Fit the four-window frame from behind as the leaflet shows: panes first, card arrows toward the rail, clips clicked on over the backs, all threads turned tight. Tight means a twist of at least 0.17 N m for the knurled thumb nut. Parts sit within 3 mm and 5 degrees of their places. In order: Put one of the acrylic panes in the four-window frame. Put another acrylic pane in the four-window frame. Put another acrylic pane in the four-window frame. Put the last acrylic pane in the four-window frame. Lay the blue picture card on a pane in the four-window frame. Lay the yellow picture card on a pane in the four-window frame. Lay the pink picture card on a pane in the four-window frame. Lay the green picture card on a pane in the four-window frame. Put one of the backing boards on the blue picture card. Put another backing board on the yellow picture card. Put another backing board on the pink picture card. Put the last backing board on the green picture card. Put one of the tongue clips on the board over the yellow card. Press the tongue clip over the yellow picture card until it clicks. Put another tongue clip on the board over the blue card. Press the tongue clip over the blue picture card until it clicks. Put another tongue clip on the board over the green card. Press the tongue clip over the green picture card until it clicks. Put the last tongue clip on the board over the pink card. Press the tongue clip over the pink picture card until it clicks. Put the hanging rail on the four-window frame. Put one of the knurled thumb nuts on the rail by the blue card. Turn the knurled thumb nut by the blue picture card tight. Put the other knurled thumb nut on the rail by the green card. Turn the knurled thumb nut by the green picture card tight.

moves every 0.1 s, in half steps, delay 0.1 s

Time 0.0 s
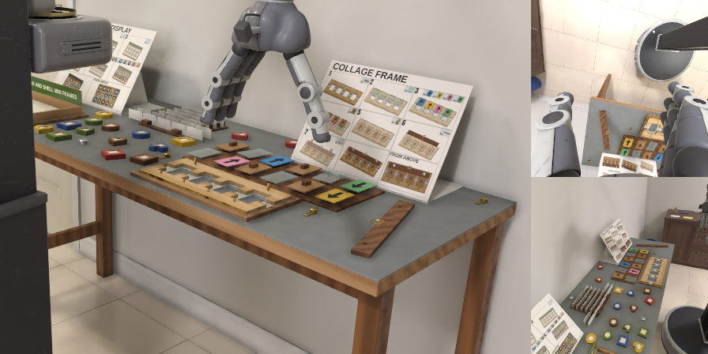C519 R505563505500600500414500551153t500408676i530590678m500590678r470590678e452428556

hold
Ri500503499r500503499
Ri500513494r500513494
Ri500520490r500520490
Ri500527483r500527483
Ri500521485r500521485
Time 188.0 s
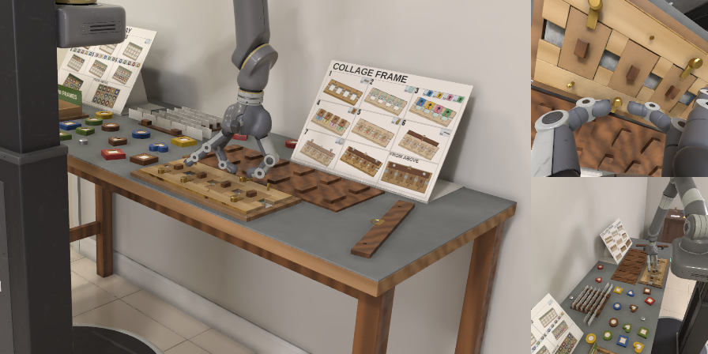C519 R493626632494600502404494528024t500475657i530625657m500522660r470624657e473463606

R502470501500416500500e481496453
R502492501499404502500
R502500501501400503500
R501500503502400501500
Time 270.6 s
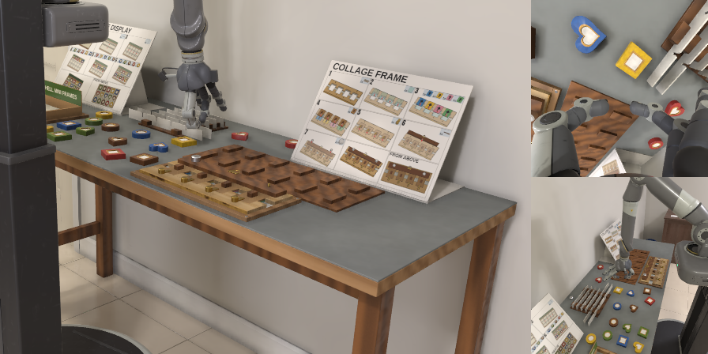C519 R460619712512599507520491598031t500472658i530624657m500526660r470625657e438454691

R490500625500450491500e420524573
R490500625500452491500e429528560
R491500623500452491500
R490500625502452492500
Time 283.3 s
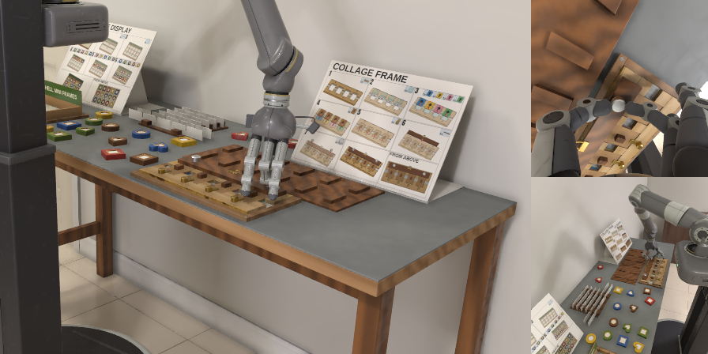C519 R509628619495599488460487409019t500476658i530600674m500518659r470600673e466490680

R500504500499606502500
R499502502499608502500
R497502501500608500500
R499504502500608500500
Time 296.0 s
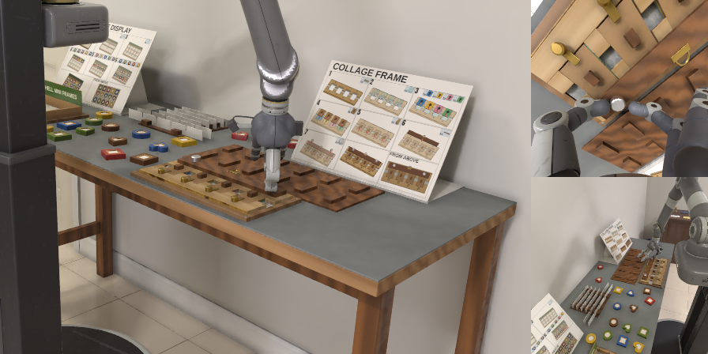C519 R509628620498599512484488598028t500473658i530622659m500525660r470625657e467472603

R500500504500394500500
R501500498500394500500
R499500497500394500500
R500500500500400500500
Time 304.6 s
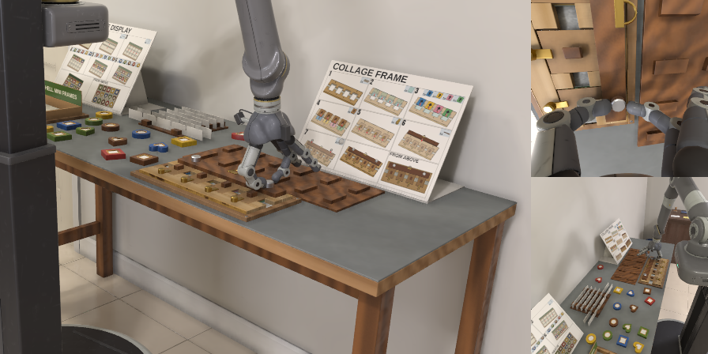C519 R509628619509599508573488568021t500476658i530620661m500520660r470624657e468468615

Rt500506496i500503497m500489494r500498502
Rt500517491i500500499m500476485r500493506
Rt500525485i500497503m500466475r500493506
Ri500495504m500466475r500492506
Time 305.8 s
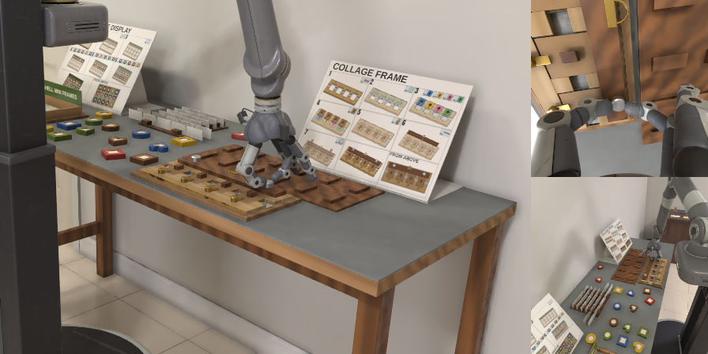C519 R510628619509599506583489555018t500477658i530605672m500518659r470601674e469467619

R500508500500570500500
R500508500500570500500
R498508499500570500500
R498508499500570500500
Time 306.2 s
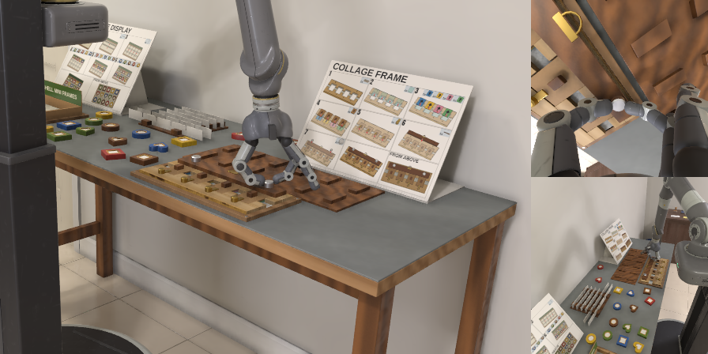C519 R510628619511599502598489514018t500477658i530606672m500518659r470598675e470467626

R498508499499570502500
R498508499499570502500
R498508499500570500500
R498508499500570500500
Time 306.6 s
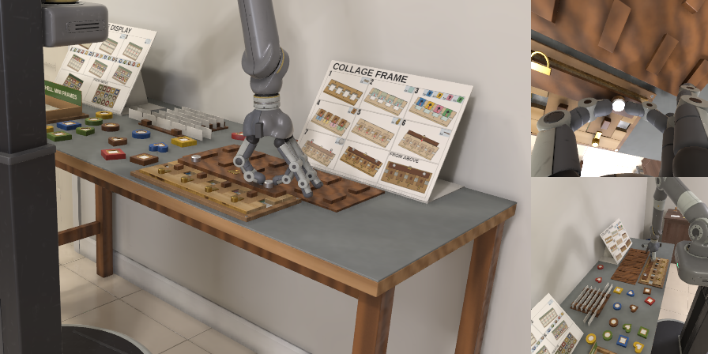C519 R510628619509599495589490456018t500477658i530606672m500518659r470598675e470469641

R498508499500564500500
R498508499498550499500
R498508499498532499500
hold
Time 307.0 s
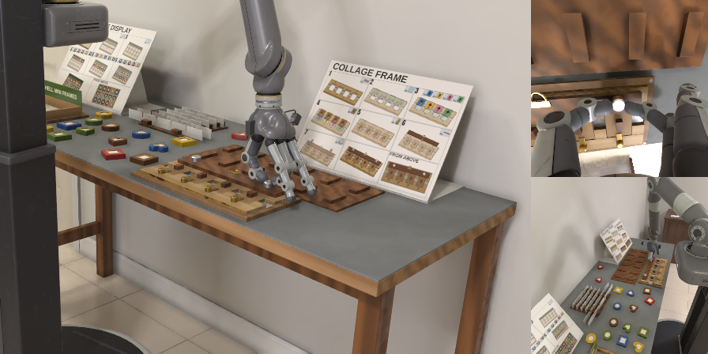C519 R510628619507599492563489423018t500477658i530606672m500518659r470598675e470471652

hold
hold
R498508499500512500500
R498508499500524500500
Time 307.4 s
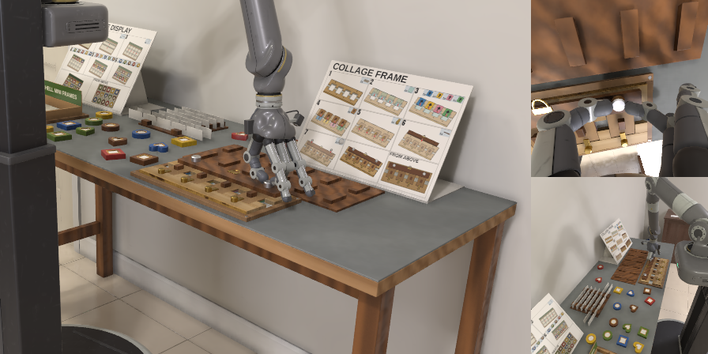C519 R510628619507599492560489421018t500477658i530606672m500518659r470598675e470472653

R498508499500536500500
R498508499500544500500
R498508499500540500500
R498508499500530500500
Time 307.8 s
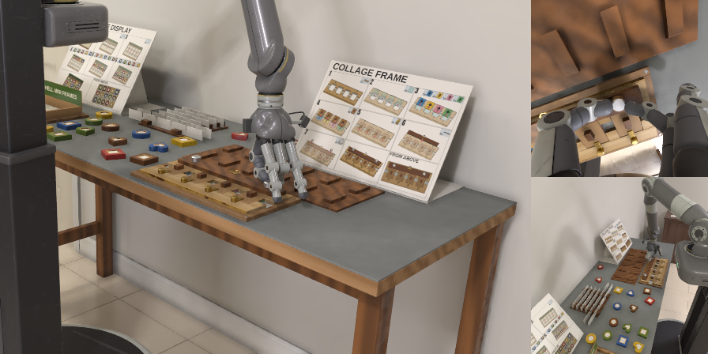C519 R509628619505599491540490409018t500477658i530606672m500518659r470598675e470474659

R498508499500516500500
hold
hold
R498508499499512502500
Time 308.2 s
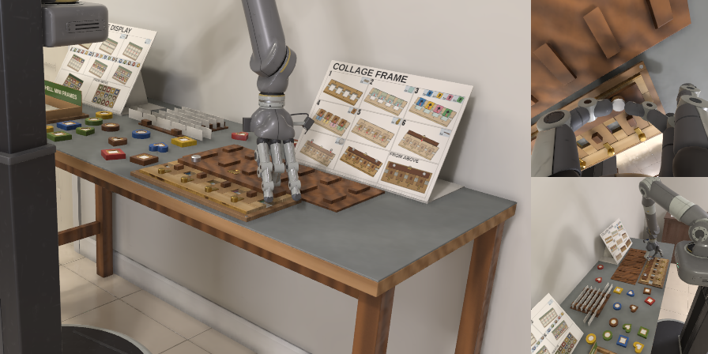C519 R509628619503599491528490404018t500477658i530606672m500518659r470598675e470476662

R498508499499524502500
R498508499498536499500
R498508499498544499500
R498508499500540500500
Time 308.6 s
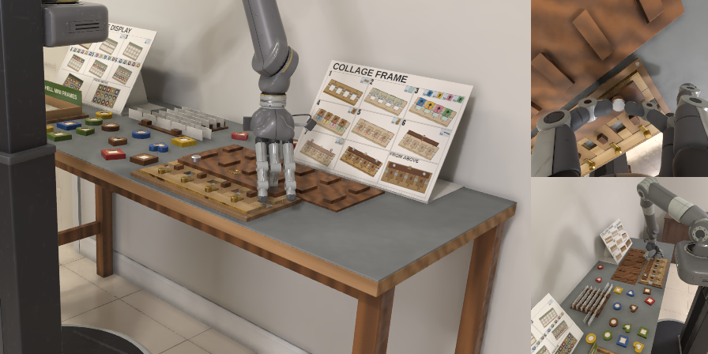C519 R509628619501599490512490401017t500477658i530606672m500518659r470598675e469478666

R498508499500530500500
R498508499500518500500t500525482i500502499m500464474r500499500
hold
Rr500498500
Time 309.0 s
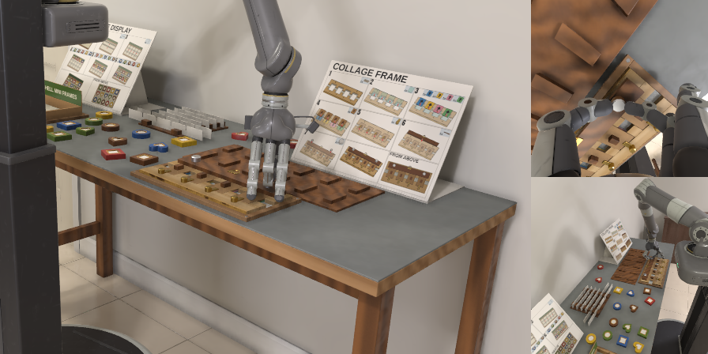C519 R509628619499599490491490401017t500478658i530606672m500518659r470598675e469481669

Rt500525483r500497501
Rt500521487m500469481r500498501
Rt500508495m500487494r500501500
Rt500499500m500499500
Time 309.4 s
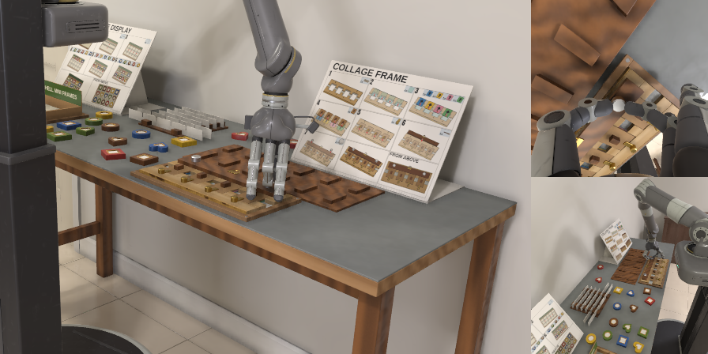C519 R509628619499599490490490401017t500478658i530607671m500518659r470595676e469482670

Rt500498500m500502500
Rt500497500m500503501
Rt500496500m500504501
Rt500495500i500507495m500506501r500513493
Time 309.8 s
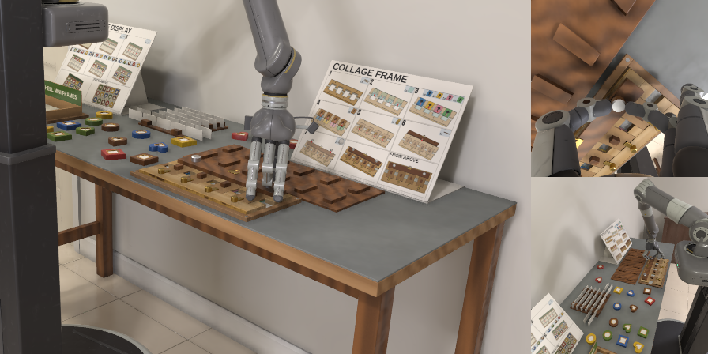C519 R509629619499599490490490401021t500476658i530608671m500520659r470597676e469482670

Rt500497500i500508494m500506501r500517490
Ri500508494m500503500r500520487
Rt500501500i500509493r500515489
Ri500509492r500511492
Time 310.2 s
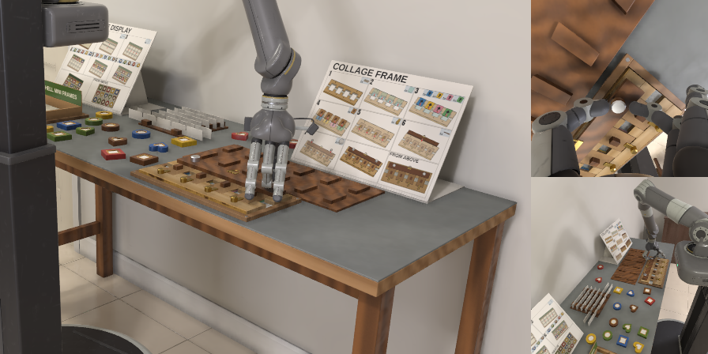C519 R509629619499599490489490401031t500472658i530615665m500525660r470613666e469482670

Ri500507494r500506495
Ri500504496r500503497
Ri500505496r500502498
Ri500504496r500504496
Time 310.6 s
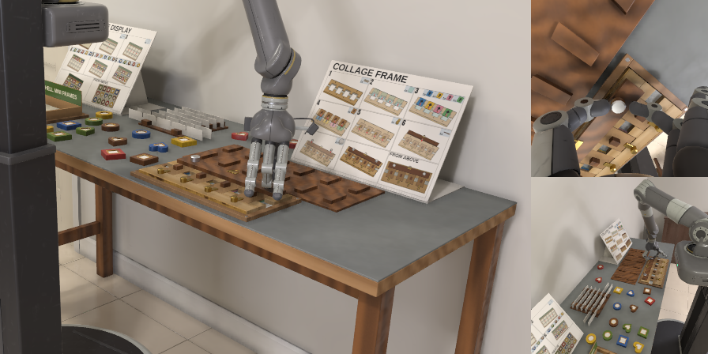C519 R509629619499599490489490401029t500473657i530621660m500525660r470622660e469482670

R500500500500498500500i500503497r500503497
R499496502497482501500t500502499i500499500m500497499r500502498
R499494502496462500500t500501500i500501500m500499500r500503497
R501496503498440499500r500505496
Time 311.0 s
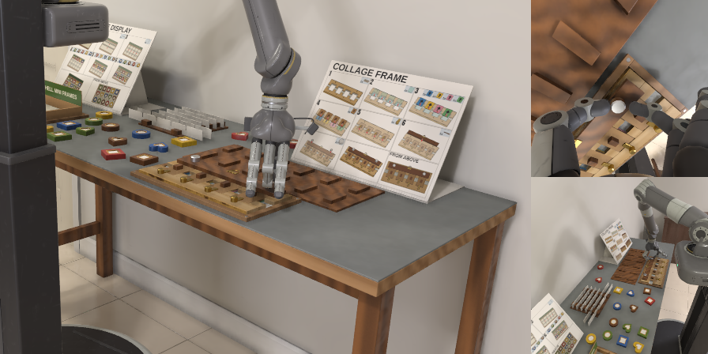C519 R509629619499599489495489401029t500473657i530624657m500525659r470621660e469482670

R500498500500424500500t500500501
R498498499500430500500r500503497
R500500500500446500500
R499500502500470500500
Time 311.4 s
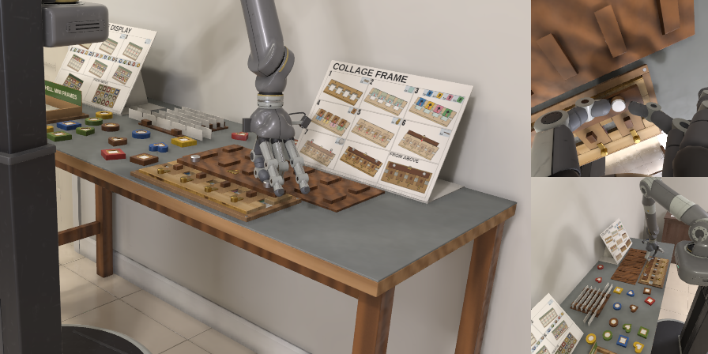C519 R509628619505599489544488411027t500474658i530625656m500524659r470625657e469474659

hold
hold
Rt500504500m500497501
Rt500505500m500496501
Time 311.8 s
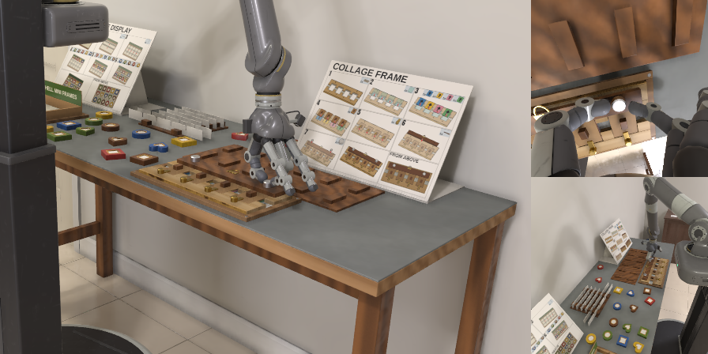C519 R509628619507599490555488418026t500474658i530625656m500524660r470624657e470472655

Rt500505500m500495500
Rt500499500m500495500
Rt500502498i500499501m500495497
Rt500512493i500495504m500480489r500495504
Rt500521487i500493506m500469478r500493506
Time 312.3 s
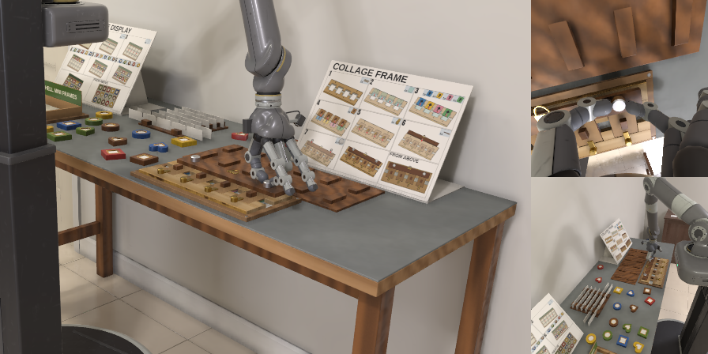C519 R509628619507599490555488417019t500477658i530624657m500519659r470624657e470472655

Rt500521488i500492506m500470480r500492506
Rt500520489i500492506m500471483r500492506
R500504500502500501500i500492506r500492506
R500506500504500502500t500519489i500492505m500472483r500492505
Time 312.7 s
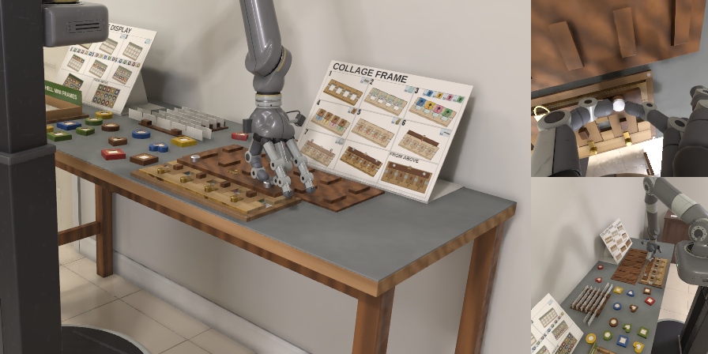C519 R509628619507599490555488417017t500478658i530615664m500518659r470615665e470472655

R500508500t500517490i500492505m500475486r500492505
R500510500502504501500t500514492i500493504m500478489r500492505
R499508502500514500500t500512493i500496503m500482491r500497502
R499508502499526502500t500510495i500500501m500485494r500501500
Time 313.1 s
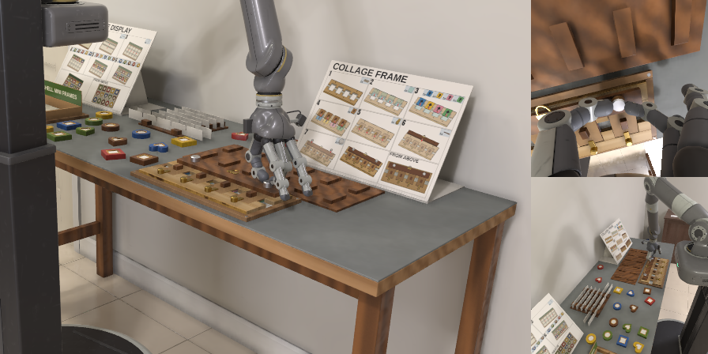C519 R509628619506599492554490416017t500478658i530606670m500518659r470606670e470472654

R498510499499544502500t500508496i500503498m500489496r500504498
R498510499500556500500i500504497r500505497
R498510499500554500500
R496510498500544500500i500504498m500486494r500503498
